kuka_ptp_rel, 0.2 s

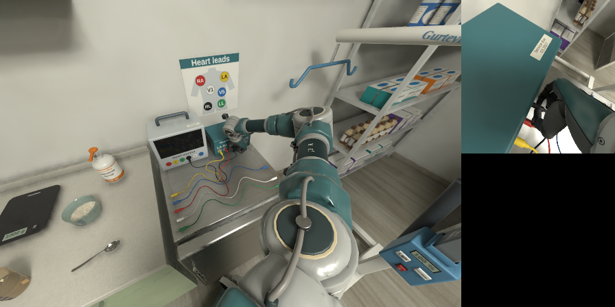R joints 73 80 -97 81 -112 65 -49, 468 -575 885, 35 21 -91, -38 -86 -34, 0, tips 17 35 106, 19 55 108, 7 45 63, -10 42 56, -22 42 51. Torso joints 752. Base. Head -53 44. Camera 101 -71 1477, 43 -57 -70, -80 -60 0

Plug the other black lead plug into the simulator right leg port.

PTP_REL {A1 3.78, A2 -2.07, A3 -4.18, A4 -2.75, A5 1.57, A6 0.71, A7 0.59}
SET_base({forward -0.3, left 0.2, turn_left -0.04})
